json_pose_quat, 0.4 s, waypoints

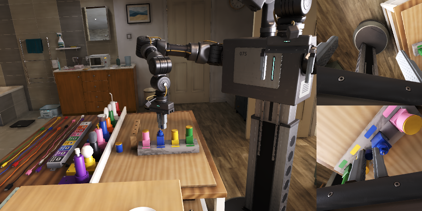R 463 -269 156, 0 0 -100, 25 -97 0, 14. L 380 221 432, 0 0 -100, 23 -97 0, 110. Base. Camera 1113 508 580, -60 -74 -30, -77 64 -5
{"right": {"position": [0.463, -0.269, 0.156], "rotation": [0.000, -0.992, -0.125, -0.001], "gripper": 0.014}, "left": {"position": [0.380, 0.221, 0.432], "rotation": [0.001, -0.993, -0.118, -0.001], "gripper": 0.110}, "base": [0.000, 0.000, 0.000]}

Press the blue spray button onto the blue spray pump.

{"right": {"position": [0.452, -0.300, 0.149], "rotation": [-0.001, -0.992, -0.125, 0.001], "gripper": 0.000}, "left": {"position": [0.380, 0.220, 0.432], "rotation": [0.001, -0.993, -0.118, -0.002]}}
